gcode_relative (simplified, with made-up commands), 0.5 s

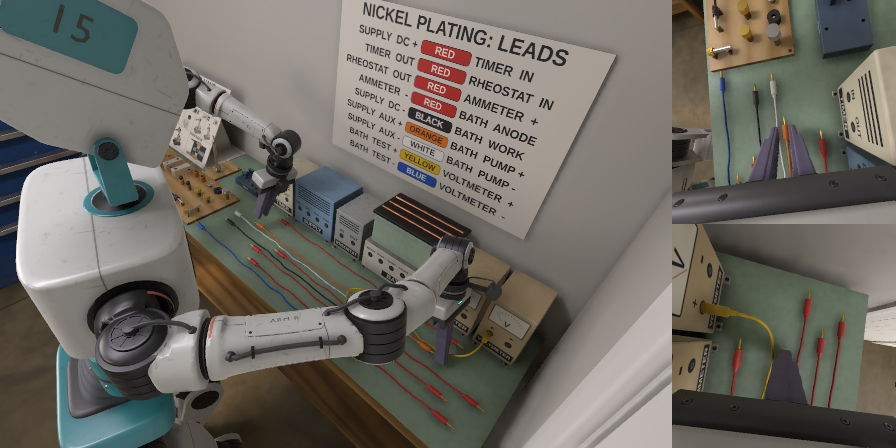R 590 -319 23, -10 -30 -95, -93 -30 19, 0. L 405 296 57, -22 23 -95, 93 33 -14, 17. Base. Camera 99 -598 778, 42 66 -63, 87 -49 7

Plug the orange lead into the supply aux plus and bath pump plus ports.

T1 G91 G1 X-1.2 Y-0.4 Z-5.0 A-0.1 B0.1 C0.0 S17.0
T2 G91 G1 X0.5 Y-0.9 Z-5.7 A-1.7 B1.5 C0.3 S16.8
